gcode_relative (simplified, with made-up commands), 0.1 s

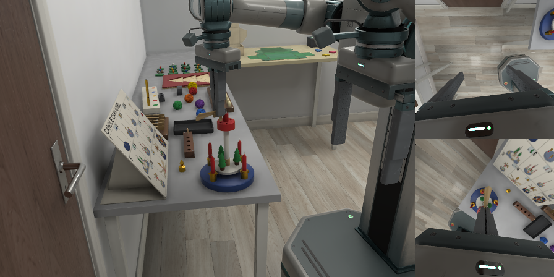R 558 48 216, 0 0 -100, 37 -93 0, 2. L 414 442 260, 0 0 -100, 0 -100 0, 128. Base. Camera 766 892 541, -18 -89 -42, -97 22 -4

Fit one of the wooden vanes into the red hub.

T1 G91 G1 X0.3 Y0.0 Z-2.0 A0.0 B0.0 C0.0 S0.5
